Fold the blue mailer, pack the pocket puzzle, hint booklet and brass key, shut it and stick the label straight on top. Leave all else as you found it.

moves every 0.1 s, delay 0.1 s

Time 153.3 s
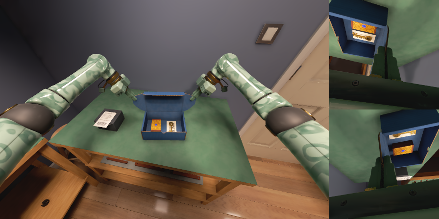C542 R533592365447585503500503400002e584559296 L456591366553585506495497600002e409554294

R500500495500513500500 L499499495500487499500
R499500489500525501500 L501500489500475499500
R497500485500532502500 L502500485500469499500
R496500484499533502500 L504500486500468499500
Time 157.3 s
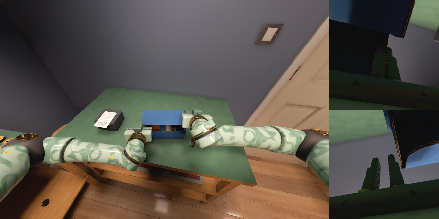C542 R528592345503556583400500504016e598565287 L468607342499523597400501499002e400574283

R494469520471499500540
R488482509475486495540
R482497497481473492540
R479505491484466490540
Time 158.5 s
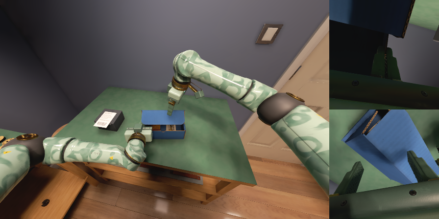C542 R505589342489599503467499406081e570549301 L468607342499523597400501499002e400574283

R480505491486467491500
R487503495491479494500
hold
hold
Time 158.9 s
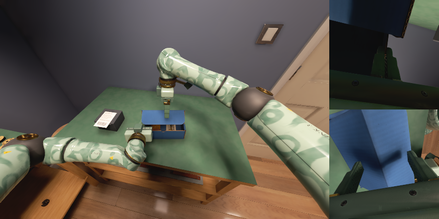C542 R500591340500599486497486401081e556547303 L468607342499523597400501499002e401574283

hold
hold
R501508499498498500504
R502516499496497500500
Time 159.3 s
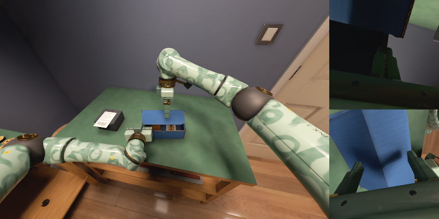C542 R500592340500599486498486401083e555548303 L468607342499523597400501499002e400574283

R502518499498498500500
R501513499503499500497 L500499500501500499514
R500507498
hold
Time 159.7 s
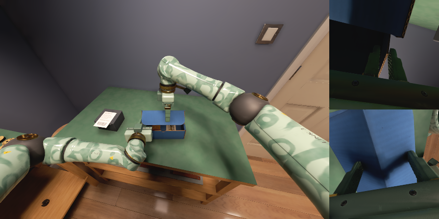C542 R500597340500599487500487401083e556552302 L468607342499522597400501499016e400574283

hold
R500501499 L500499497
L500496483
R500501499501500500494 L497493472
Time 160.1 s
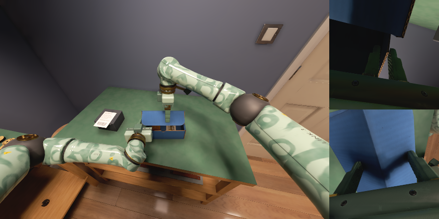C542 R500598340500599487500487401083e556552302 L468606340499522598400501499016e400575282

R500503499505500500500 L484492483e483497491
R500506500511500500486 L470493502500500502524e474480493
R500509501516500500500 L464498507500504511500e470470493
R500510502519500500490 L466503501500509521500e470469491
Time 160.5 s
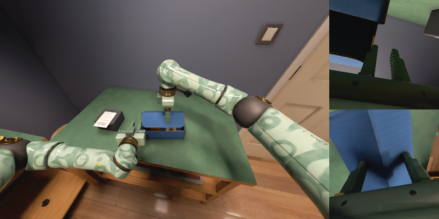C542 R500600340500600501500501400067e561555301 L458604337500522598400495501040e390569278

R500509502520500500500 L468505497499511525500e473469490
R500508503520500500490 L468506497499511526500e475470488
R501508504519500500500 L468506497499511526500e477473485
R501508503518500500500 L468506497500511526500e477481479
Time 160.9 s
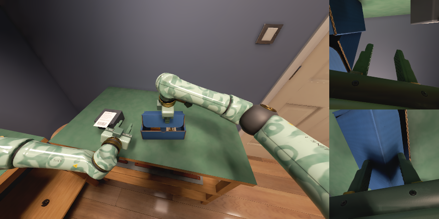C542 R500603341500596529500529404048e567562299 L445606335507525597410460517040e379557273

R500510500517500500500 L469506497500511526500e476487473
R500513497516500500500 L469507497499511526500e476489470
R501516495517500500500 L469506497499511526500e478491468
R501517496515500500506 L469506497499511526500e480493467
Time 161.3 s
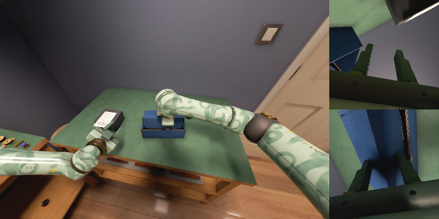C542 R500608341500586552500552414048e571568297 L432609334512529595435430530040e370552261

R501510496502500499500 L469506496500511526500e483494468
R501503496486500499518 L469506497500511526500e485495469
R500500493477500500500 L469505497499511526500e487494470
R500501488475500500517 L469506497499512527500e490494473
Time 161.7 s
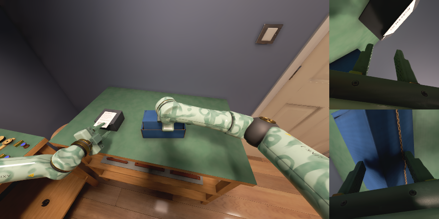C542 R501610338500591541500541409073e570568297 L419612332515536592471413539040e363549248

R500504484476500500500 L469505496500512526500e492495475
R500508484479500500500 L471505496500511524500e494495479
R500516488484500500500 L482503498500506516500e496497487
R500518494489500500500 L493501500
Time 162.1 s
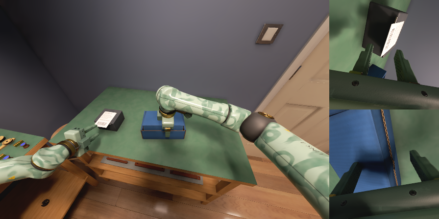C542 R500614333500599513501513401090e567566298 L408614331515541590506409541040e361548239

R501514497494500500500
R501503499497502501500 L500499500500500500500
R501488500499512503500
R501476502499522507500
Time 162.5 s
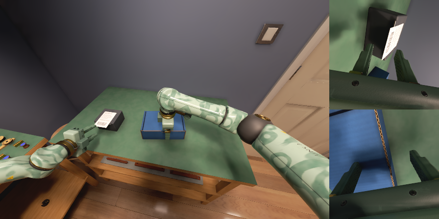C542 R501615332499600507494507400090e567567298 L407614331515542590507409541040e361548239

R504473508499527509500
R508477515498528509460
R510484521498528509460
R511488525498528509460
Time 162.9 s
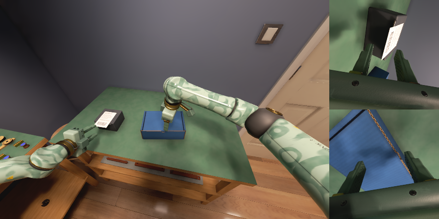C542 R503606338489599508455502411050e572561299 L407614331515542590507409541040e361548239

R512492527498527509460e507501498
R513494528499527509465
R513496527499528509500
R513495527499528509500
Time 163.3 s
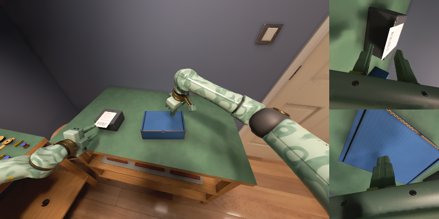C542 R508603350480597511424492436000e574561298 L407614331515542590507409541040e361548239

R512494527499528509500
R512495525499526508500
R508496516500516505500
hold
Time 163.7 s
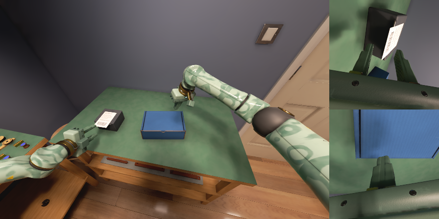C542 R513602359475595517408482466000e576561298 L407614331515542590507409541040e361548239

hold
R499500499500500500500
hold
L501500501500500500488
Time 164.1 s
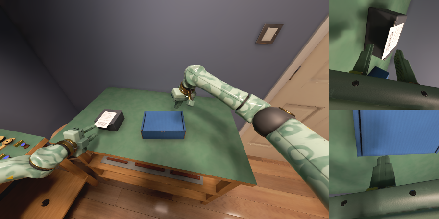C542 R513602360475595518408482466000e576561298 L407614331515542590507409541040e361548239

L504503511
L507505522499500500492
L507503524
L505499519
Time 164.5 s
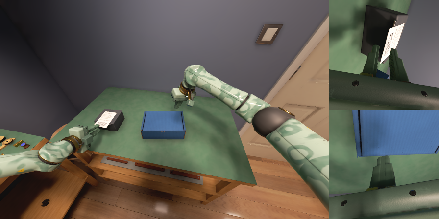C542 R513602359475595518408482466000e576561298 L409615338515543589507410542020e363549246

L502498510
hold
hold
L500499499500500500480
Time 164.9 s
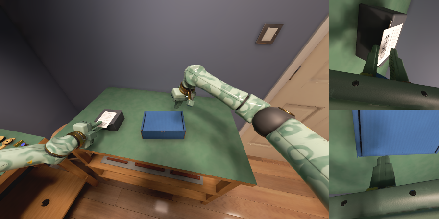C542 R513602360475595518408482466000e576561298 L410615341515543589507410542020e364549249

hold
hold
hold
L500505497
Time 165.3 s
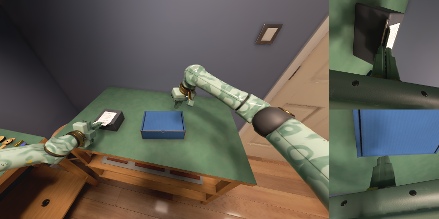C542 R513602360475595518408482466000e576561298 L410614342515541590507409540000e363549249

L499501494
L499496491
L498482487
L498466487
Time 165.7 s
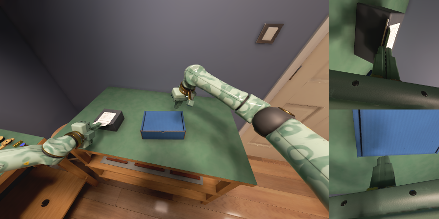C542 R513602359475595517408482466000e576561298 L409611339515542589507409542000e362547245

L499462490
L499464493
L499465493
L499467493
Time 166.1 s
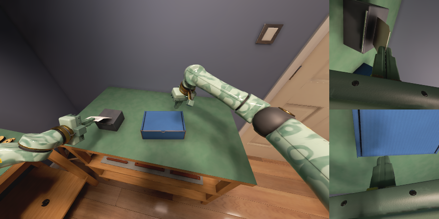C542 R513602360475595518408482466000e576561298 L409596335515543589507410542000e360543235

L500479495
L500492499
hold
L500499500
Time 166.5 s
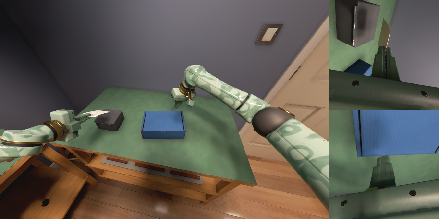C542 R513602360475595518408482466000e576561298 L409590334515543589507410542000e359543232

hold
L503499500
L521501503500499500500
L541502505500498500500e508496542
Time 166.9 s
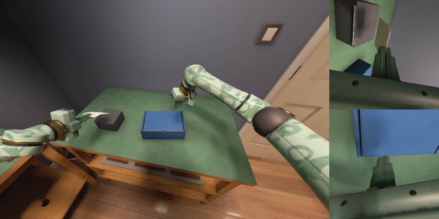C542 R513602360475595518408482466000e576561298 L412590335514543589507410542000e360543235

R501500500 L552502506500497500500e515496556
L552501507500497500500e520498558
L552502506500497500500e526501559
L552501506500497500500
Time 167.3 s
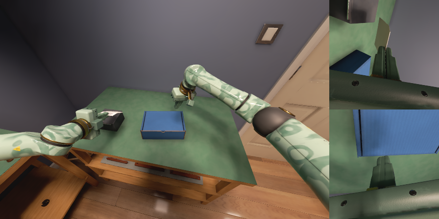C542 R513602360475595518408482466000e576561298 L433591338511542590505409542000e368542259

L553501506500497501500
L552501506500497501500
L552501506500497500500e545509546
L552501506e549508541
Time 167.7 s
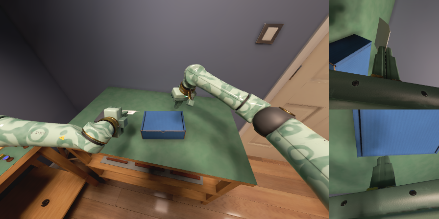C542 R513602359475595518408482466000e576561298 L455592341507543590503410543000e385545280

L552500506501498500500
L552501506500497500500
L552500506500497500500e553514525
L552501506500497500500e554510521
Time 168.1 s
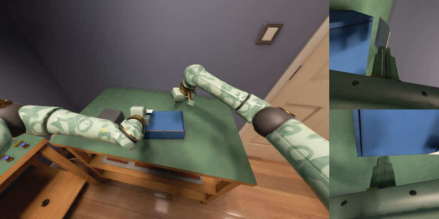C542 R513602359475595518408482466000e576561298 L477592344503543590501410543000e406551293

L552501506e554509516
L548500506500498500500e550509511
L530500503e532506505
L511499500e512502502
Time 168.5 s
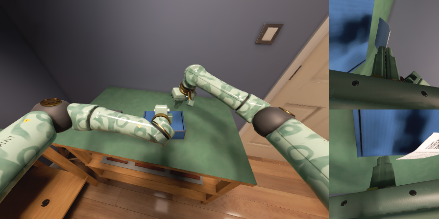C542 R513602359475595518408482466000e575561298 L495593347500543590500410543000e425554298

L500499499e501500500
Le499500500
hold
hold
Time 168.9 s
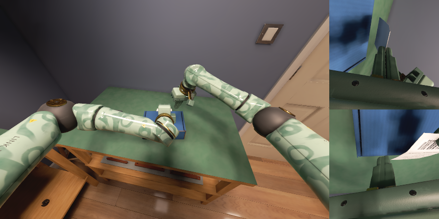C542 R513602359475595518408482466000e576561298 L496593347500543590500410543000e426554298

L499512495501499500500
R498500499 L499525489
R490506498 L500529486
R480511496 L500525486e505516496
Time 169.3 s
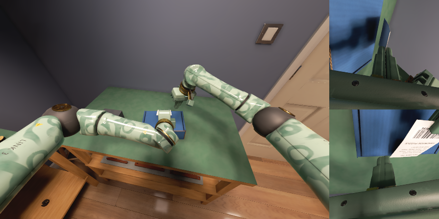C542 R511602359475595518408482466000e575561298 L496601343500542591500409542000e427560297

R475514495 L500523488e505513497
R474514495 L500521491e505512497
R475515496 L500517495e504510497
R476515496500499500500 L500512497e503507498
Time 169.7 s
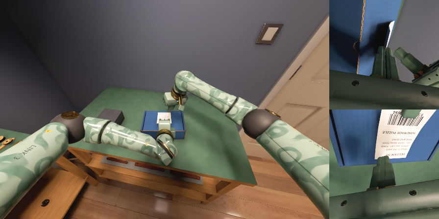C542 R501609357475595517408482466000e567564299 L496610339499542591500409542000e428565296

R482516497 L500506498e502503499
R489517498 L500503499500500500514
R496511499
R499504499
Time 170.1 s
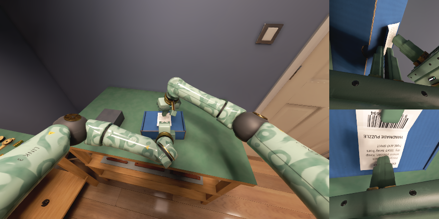C542 R495615357475595517408482465000e562567298 L496612339499542591500409542014e429566296

hold
L500499497498500500500
L500494486490500500500
R500499500 L498489476483499500500
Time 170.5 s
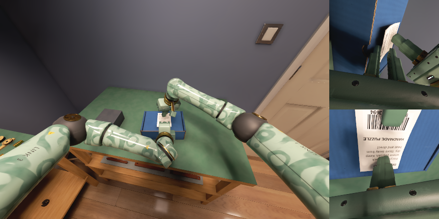C542 R495615357475595517408482465000e562567298 L496611337499547588500412547014e428565296

R500494499 L489488481484496500500
R500489495 L479490492489492500500e488495500
R500492483 L473492498493489499500e486495499
R501500472 L471492499494489499526
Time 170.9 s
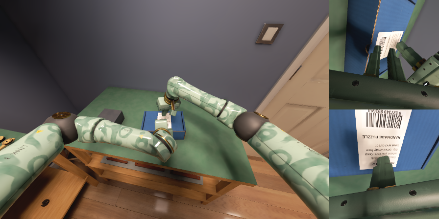C542 R495612354475595517408482465000e565566298 L489607332492562578493421561014e422563295

R501507477 L466491503495491500500
R500510490 L460490508495494500500
R499508499 L456489513496495499500
R499502500 L457488515496495499500
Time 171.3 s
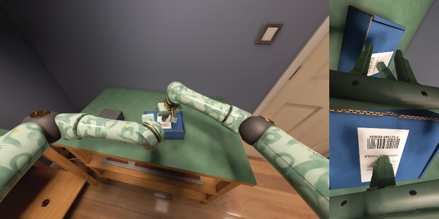C542 R495615348475595517408482465000e568569297 L473603335485567572486426566040e410560293

R500494498 L460487518495496499500
R500489494 L463486522495496499500
R501492481 L464485525496496499500
R500500471 L466485528496495499500
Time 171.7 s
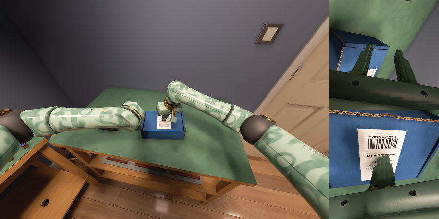C542 R496612345475595517408482465000e570568297 L457598344482572567481431570040e398554288

R501508477 L467485529495495499500
R500510491 L470485527496496499500
R500507499 L481491517498498499500
L493497506
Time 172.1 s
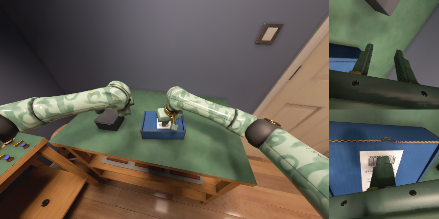C542 R496615339475595517408482465000e573570295 L445593354480576561476435573040e393550286

R500501499
hold
hold
L500499499
R500494499
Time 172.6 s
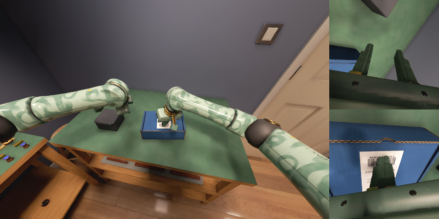C542 R496615339475595518408482465000e573570295 L445592354480576561476435572040e393550286

R500480499
R507468500498501500540
R521464500496503499500
R534469500494504498500
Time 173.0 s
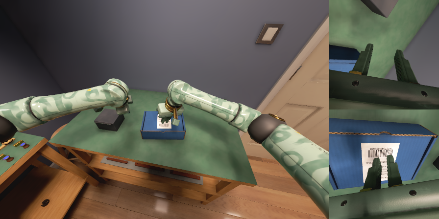C542 R499605339475596515407481467040e576564297 L445592354480576562476435572040e393550286

R543477501493505497500
R547485502492505497500
R548488502492504497500
R549490502492504497500
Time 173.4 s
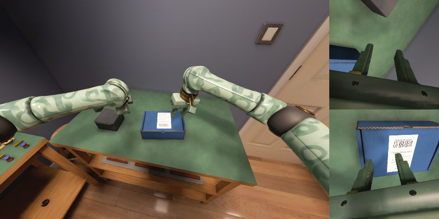C542 R518597340480598507405482475040e587556295 L444592354480576562476435572040e393550286

R550490503492505497500
R539492502494504498500
R519496500
R504499499
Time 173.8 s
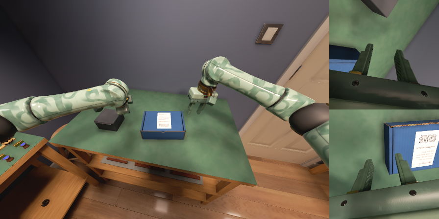C542 R533594341482598500403482482040e595552292 L444592354480576562476435572040e393550286

hold
hold
hold
hold
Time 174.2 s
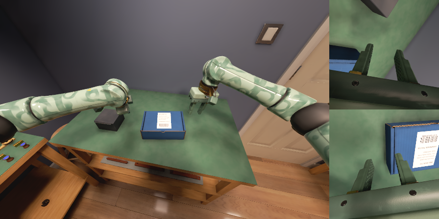C542 R533594341482598500403483482040e595552292 L444592354480576562476435572040e393550286

hold
hold
hold
hold
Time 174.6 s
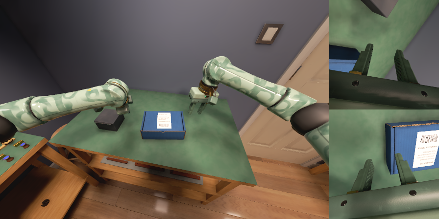C542 R533594341483598500403483482040e595552292 L444592354480576562476435572040e393550286

hold
hold
hold
hold
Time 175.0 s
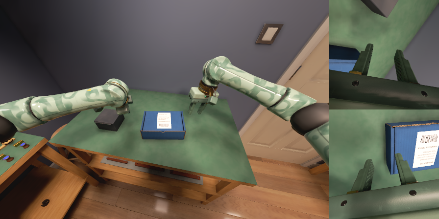C542 R533594341483598500403483482040e595552292 L444592354480576562476435572040e393550286

done
